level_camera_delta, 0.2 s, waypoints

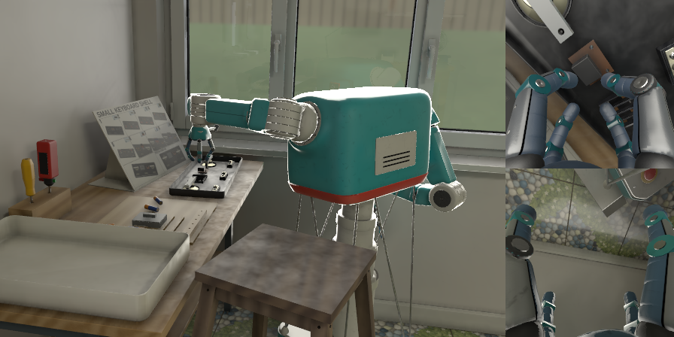R 444 738 1695, 0 100 -3, -73 2 69, 126, tips 0 -73 123, 72 0 123, 0 72 123, -72 0 123. L -189 499 1789, 0 100 0, 100 0 7, 38, tips 0 25 123, 26 0 123, 0 -26 123, -26 0 124. Base. Camera 1291, 1 29 96, 100 -3 0

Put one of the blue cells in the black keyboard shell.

R500500500 L490489463500484500500t500500500i500500500m500500500r500500500 B500500500
